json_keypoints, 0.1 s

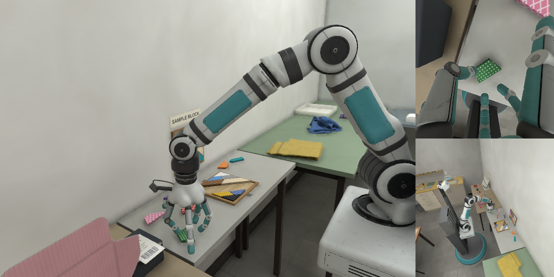R 510 270 44, 1 1 -100, -48 -88 -1, 53, tips 0 -34 147, 113 -37 129, 20 27 146, -20 28 147, -113 -36 129. Base. Camera 48 778 542, 57 -76 -32, -81 -59 -4
{"arm": {"points": [508.1, 269.1, 164.1, 527.1, 301.7, 44.5, 492.1, 238.1, 43.6], "thumb": [0.0, -34.3, 146.7], "index": [112.7, -36.6, 129.3], "middle": [20.3, 27.5, 146.4], "ring": [-20.4, 27.8, 146.5], "little": [-112.6, -36.3, 129.2]}, "base": [0.0, 0.0, 0.000]}

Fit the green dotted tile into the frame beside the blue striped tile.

{"arm": {"points": [516.9, 271.2, 163.0, 535.1, 303.0, 43.1, 500.1, 239.4, 42.9], "thumb": [0.0, -34.1, 146.4], "index": [113.1, -36.2, 129.3], "middle": [20.3, 27.6, 146.4], "ring": [-20.3, 27.9, 146.5], "little": [-112.9, -36.4, 129.0]}, "base": [0.0, -0.1, 0.000]}
